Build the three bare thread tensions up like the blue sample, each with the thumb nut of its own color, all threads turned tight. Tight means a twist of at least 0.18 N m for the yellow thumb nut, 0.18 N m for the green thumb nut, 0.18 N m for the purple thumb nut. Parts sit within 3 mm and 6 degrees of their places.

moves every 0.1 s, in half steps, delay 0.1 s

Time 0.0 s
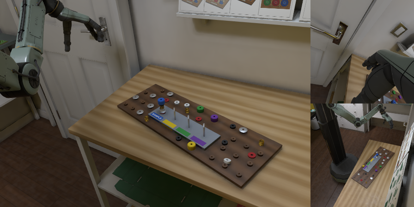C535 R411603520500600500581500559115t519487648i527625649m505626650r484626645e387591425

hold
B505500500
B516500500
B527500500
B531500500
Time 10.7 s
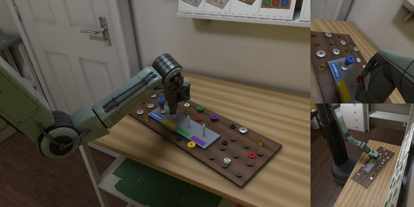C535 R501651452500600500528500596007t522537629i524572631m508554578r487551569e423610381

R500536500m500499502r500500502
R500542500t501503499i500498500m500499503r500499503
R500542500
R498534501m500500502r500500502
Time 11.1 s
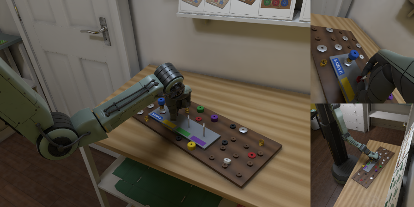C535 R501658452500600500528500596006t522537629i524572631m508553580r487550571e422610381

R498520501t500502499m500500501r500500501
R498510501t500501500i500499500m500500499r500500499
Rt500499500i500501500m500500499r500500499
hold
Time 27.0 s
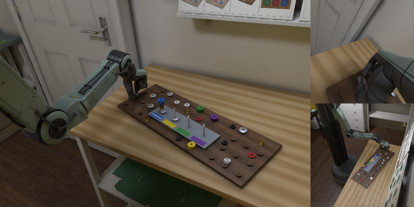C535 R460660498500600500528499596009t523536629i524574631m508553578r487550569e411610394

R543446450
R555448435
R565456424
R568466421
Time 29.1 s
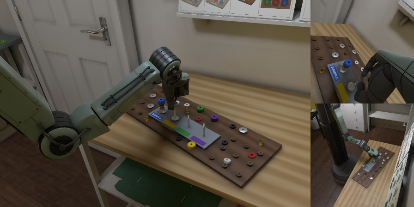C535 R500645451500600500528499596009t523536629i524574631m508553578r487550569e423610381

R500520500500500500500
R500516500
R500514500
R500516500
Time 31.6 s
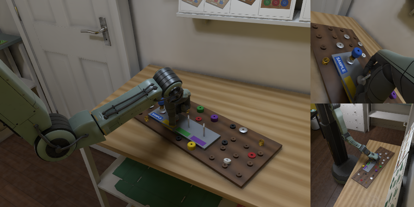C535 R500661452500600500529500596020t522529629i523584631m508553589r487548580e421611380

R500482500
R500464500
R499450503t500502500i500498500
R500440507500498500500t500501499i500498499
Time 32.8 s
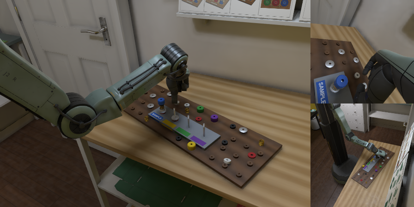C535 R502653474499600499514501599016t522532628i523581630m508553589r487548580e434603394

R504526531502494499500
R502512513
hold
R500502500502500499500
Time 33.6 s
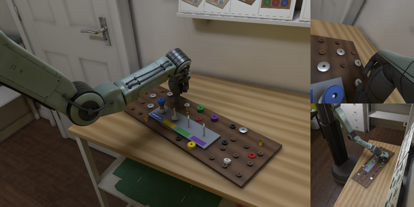C535 R503660482500600500509500600015t522533628i523581630m508553589r487548580e438600399

R499524498
R501524502
R500520500
R500514500
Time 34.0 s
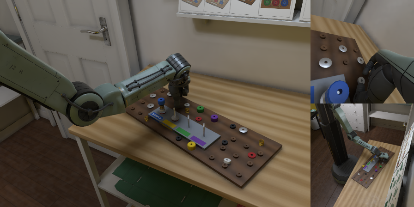C535 R503665482501600500508500600015t522532628i523581630m508553589r487548580e438600399

hold
Ri500500501
Rt500501500
Rt500504500i500496501
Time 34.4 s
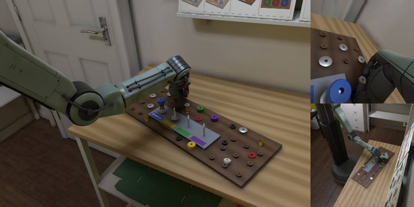C535 R503666482501600501508499600015t522533628i523581630m508553589r487548580e438600399

hold
Rt500504500i500496501
Ri501495500
hold
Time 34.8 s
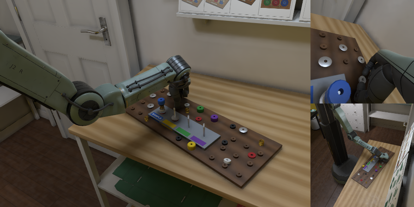C535 R503666482501600501508499600009t523537628i523577630m508553589r487548580e438600399

Rt500501500i501496500
Rt500499500i500501500
Ri500499500r500500499
Rt500501499i500497499m500500496r500500496
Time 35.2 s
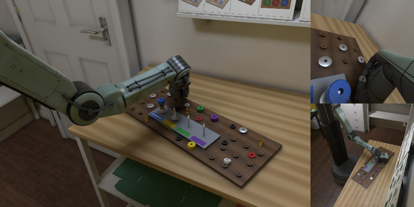C535 R503666482501600501508499600007t523537628i524575630m508553589r487548580e438600399

hold
Rt500502499i500497500m500500496r500500496
Rm500500496r500500497
Rm500500496r500500497
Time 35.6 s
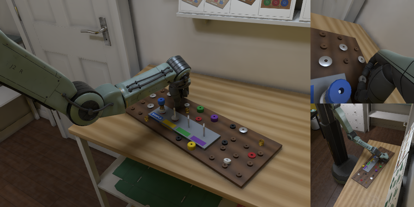C535 R503666482501600500508499600006t522538628i524574629m508553585r487549575e438600399

Rt500502500i500497500m500500496r500501497
Rm500500496r500501497
R501502497t500503499
R501500497m500501498r500501498
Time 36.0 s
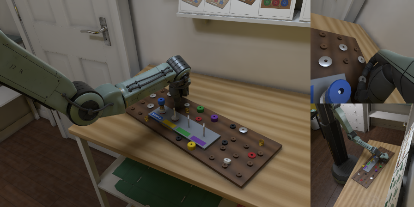C535 R503666482501600501508499600006t522538628i524573630m508553579r487550571e438600399

R499496498
R499490498i500497499r500501499
R501476497
R499466491500502500500
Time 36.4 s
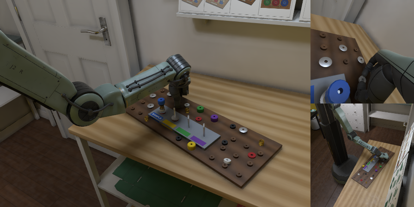C535 R503664482501600500508500600006t522538628i524573630m508554578r486551569e437600399

R497454473500506500500
R494446451500510500500
R492442426501514502500
R491446410501518502500
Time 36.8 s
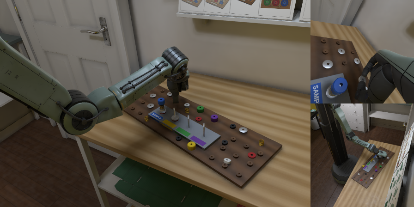C535 R502654474501600501514499599006t522538628i524573630m508554578r486551569e434603394

R491454407498518501500
R491464415498516501500
R494478437498512501500
R497488459498508501500
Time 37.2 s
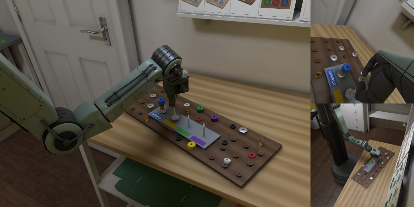C535 R500644455501600501526498597006t522538628i524573630m508554578r486551569e425609384

R498498479
R499506496
R500506500498500501500
hold
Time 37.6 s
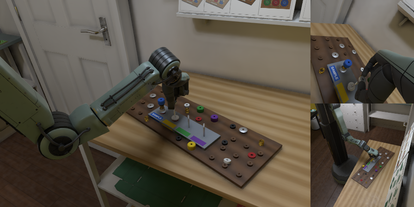C535 R500644451501600501528499596006t522538628i524573630m508554578r486551569e423610381

hold
R501508502498500501500i501496498
R501516502
R500518500
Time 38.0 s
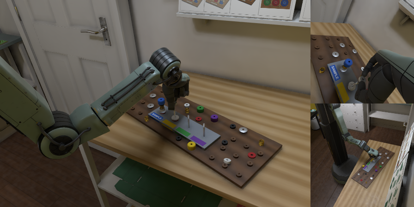C535 R500646451500600500528500596006t522538628i524573630m508554578r486551569e423610381

R500518500
R500516500
R498514501
R498516501
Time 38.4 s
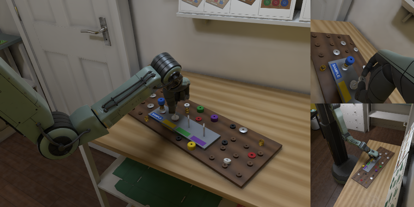C535 R500649451500600500528500596006t522538628i524573630m508554578r486551569e423610381

R500520500
R499532498
R499542498
R500536500
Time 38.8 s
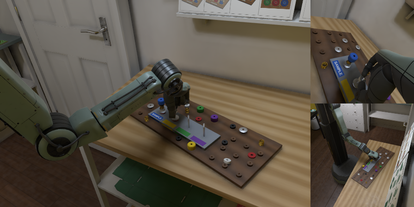C535 R500655451500600500528500596006t522538628i524573630m508554578r486551569e422611381

R500524500t500502500i500497499
R500512500t500501500i500499500
Rt500499500i500501500
hold
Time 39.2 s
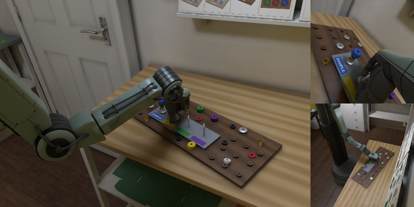C535 R500660451500600500528500596007t522537629i524573630m508554578r486551569e421611380

Rt500499500i500501500
Rt500499500i500501500
Rt500496501i500503500
Rt500495500i499507500m500499503r500499503
Rt500497500i499505500m500499507r500499506
Rm500500507r500499507
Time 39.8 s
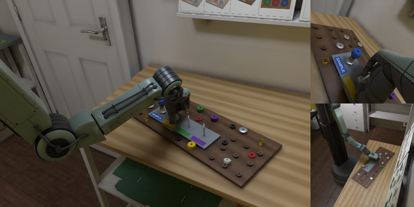C535 R500660451500600500528500596013t522533629i524578630m508553579r487550570e421611380

Rm500500507r500499506
Rm500500505r500499504
hold
Rr500500501
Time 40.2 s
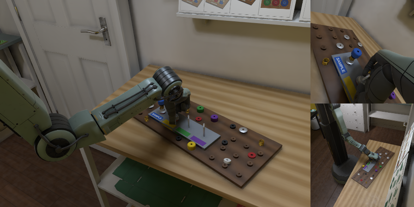C535 R500660451500600500528500596015t522532629i523580630m508553588r487549578e421611380

Rr500500501
R500498500m500500501
R500490500
R500480500
R498462501
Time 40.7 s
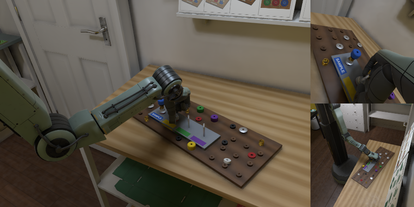C535 R500658451500600500529500596015t522532629i523580630m508553590r487549580e421611380

R491448501501496502500t500502500i500499500
R476444507501484502500t500501500
R456454513500472500500t501503499i501497499m500500497r500500497
R431472519498458501500t500501500i500500501m499500500r500500501
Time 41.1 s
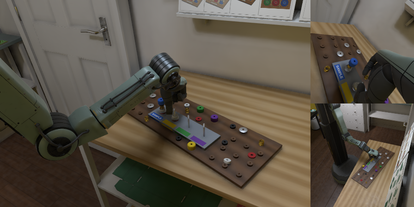C535 R496647452500600501521499598014t522533629i523579630m508553590r487549579e422611381

R414494523498448501500t500502500i500498500m500500499r500499500
R410518524500446500500t500500501i500500501m500500502r500500502
R421540521501452502500t500501500i500498500m500500501r500501500
R445554515499464503500i500501500r500500501
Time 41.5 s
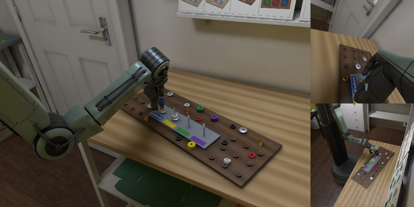C535 R479648457501600500484500599011t522534629i523578631m508552589r487548580e419611382

R467560508499478503500i500501500
R485550503t500499500
R496532501501498502500t500499500
R498514501i500499500
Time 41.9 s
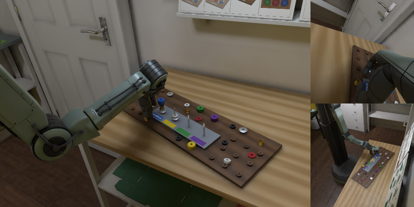C535 R472659459500600500470500595012t522535629i523579631m508553590r487548580e417612382

Rr500500499
hold
hold
R502508499
R501516497
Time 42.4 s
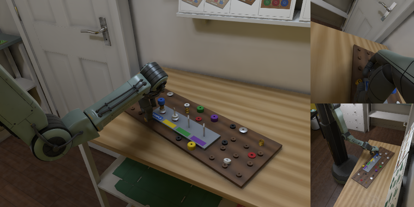C535 R472660459500600500470500595011t522534628i524578631m508553590r487548579e417612382

R499520498
R500522500
R500518500
R500512500
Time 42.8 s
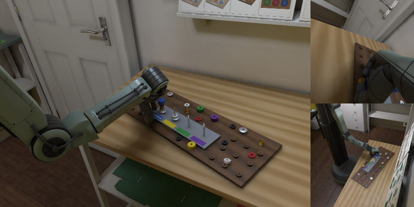C535 R472664459500600500470500595011t522534628i524578631m508553590r487548579e416612381

hold
hold
Rt500501500i500498500
Rt500505500i500495500
hold
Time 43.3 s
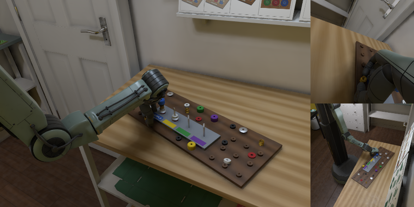C535 R472666459500600500470500595011t522535629i524577631m508553590r487548579e416612381

Ri501495500
Ri501495500
Rt500501500i501495500
Rt500498499i500499499
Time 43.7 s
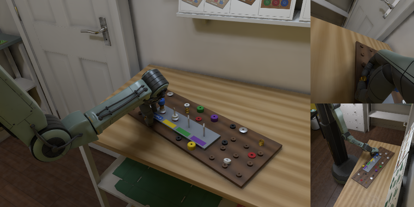C535 R472666459500600500470500595004t522539629i524572631m508553590r487548579e416612381

Rt500501498i500498498m500500496r500501497
Rt501502498r500500496
Rt500504499i500497499m500500496
Rm500500496r500500497
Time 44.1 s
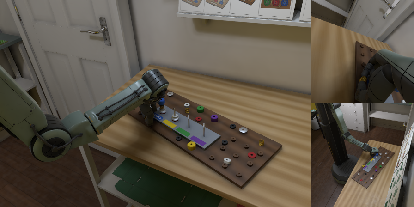C535 R472666459500600500470500595004t522538627i524570630m508553586r487549577e416612381

Rt500503500m500500496r500500497
Ri501496499m500500496r500500497
Rt501503499m500500496r500501497
R500496500t501504499r500501497
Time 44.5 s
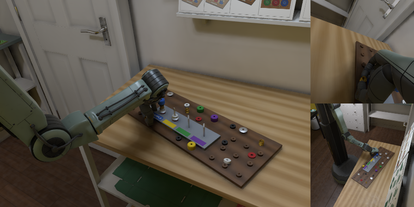C535 R472666459500600500470500595003t522539628i524570631m508553581r487548573e416612381

R500488500
R500478500m500501499r500501498
R500468500
R502456499
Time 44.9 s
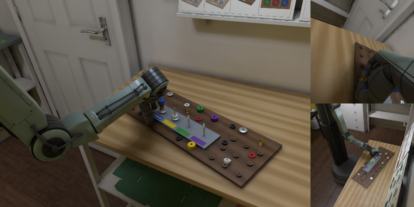C535 R472663459500600500470500595003t522539628i525570631m508553579r487550570e416612381

R508446497500504500500
R523442495500514500500
R543444489500526500500
R567452482500540500500
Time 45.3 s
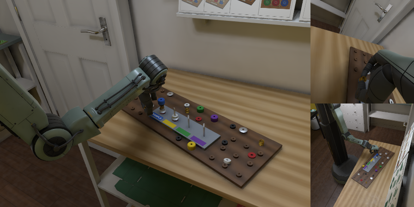C535 R474652458500600500475500597003t522539628i525570631m508554578r487550569e418612382

R587464479500552500500
R588474478500554500500
R579484479500548500500
R557494484499536498500
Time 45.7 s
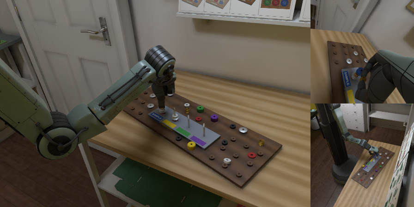C535 R491643454500600501510499599003t522539628i525570631m508554578r487550569e422610382

R535500491499522498500
R515504497499510498500
R504508499
hold
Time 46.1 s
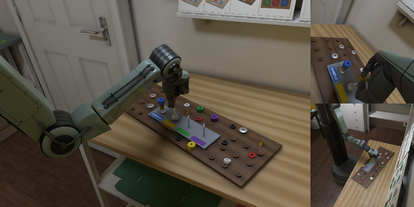C535 R500643451500600500529500596003t522539628i525570631m508554578r487550569e424610382

R498502501
hold
hold
R498508501
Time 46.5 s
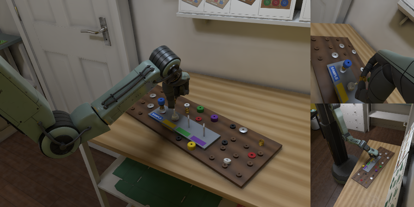C535 R500644451500600500529500596003t522539628i525570631m508554578r487550569e424610381

R498518501
R498522501
R497522499
R500518500
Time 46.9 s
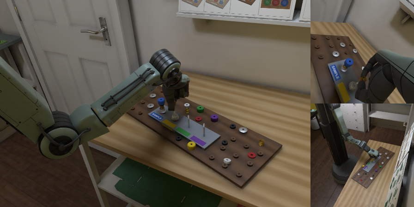C535 R500647452500600500529500596003t522539628i525570631m508554578r487550569e422610381

R500514500
R500514500
R500516500
R500524500
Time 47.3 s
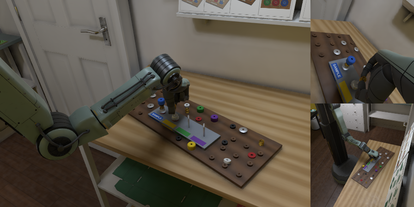C535 R500651452500600500529500596003t522539628i525570631m508554578r487550569e422611381

R500534500
R500530500
R500518500t501503499i500497498
R500508500t500501500i500499500
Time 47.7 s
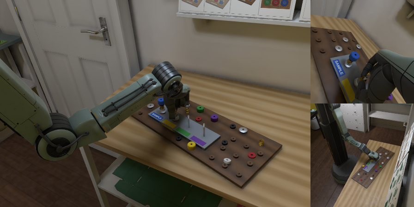C535 R500657452500600500529500596003t522539628i525570631m508554578r487550569e421611380

Rt500499500i500501500
hold
Rt500499500i500501500
Rt500499500i500501500
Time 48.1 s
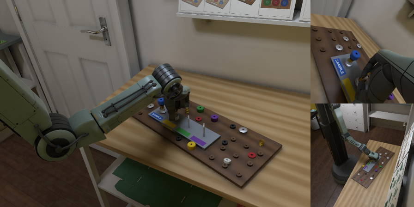C535 R500658452500600500529500596005t522538629i524571631m508554578r487550569e421611380

Rt500497500i500503500
Rt500494500i499507499m500499503r500499503
Rt500496500m500499506r500499506
Rt500499500m500499508r500499507
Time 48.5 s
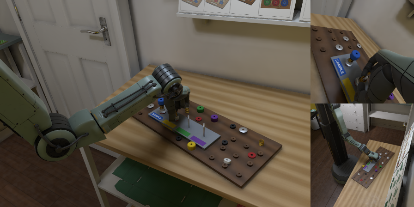C535 R500658452500600500529500596010t522534629i524575631m508553579r487550570e421611380

Rt500502500m500500507r500499506
Rm500500505r500499504
Rr500500503
hold
